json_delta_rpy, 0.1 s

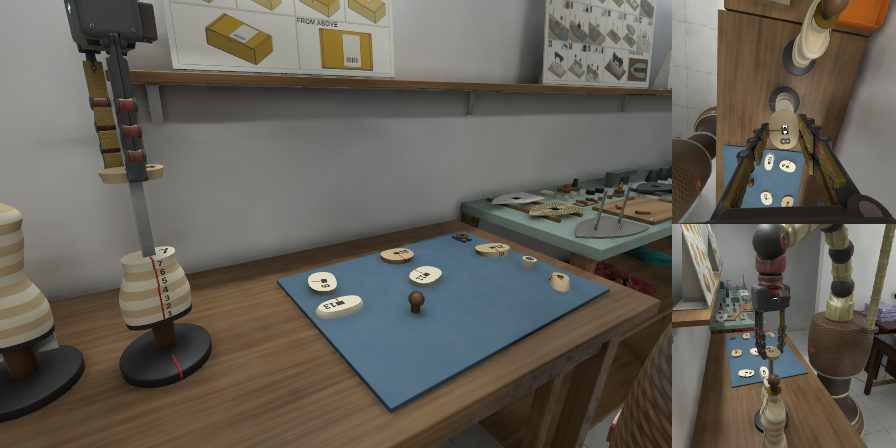R 618 431 285, 0 0 -100, 100 7 0, 45. Camera 148 473 355, 76 -55 -34, -58 -81 1

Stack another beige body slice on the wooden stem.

{"arm": {"position": {"x": 0.0, "y": 0.1, "z": -14.5}, "grip": 0.31}}
